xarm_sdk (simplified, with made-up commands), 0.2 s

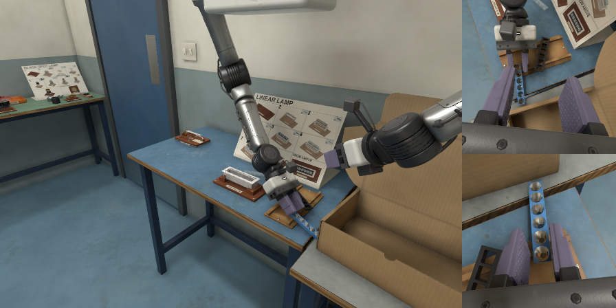R 51 159 47, 21 76 -62, 97 -25 3, 25. L 71 268 253, -41 -71 -57, -87 50 0, 50. Base. Camera 661 434 526, -69 -59 -42, -64 76 -1
right.set_servo_cartesian([50.7, 158.7, 47.2, 177.4, -51.8, 77.4])
right.set_gripper_position(226)
left.set_servo_cartesian([70.6, 268.4, 252.8, 179.9, -55.3, -119.6])
left.set_gripper_position(449)
base.move(0.0, 0.0, 0.0)

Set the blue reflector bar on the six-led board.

right.set_servo_cartesian([50.9, 158.8, 47.5, 177.5, -51.8, 77.4])
right.set_gripper_position(126)
base.move(0.0, -0.2, 0.0)
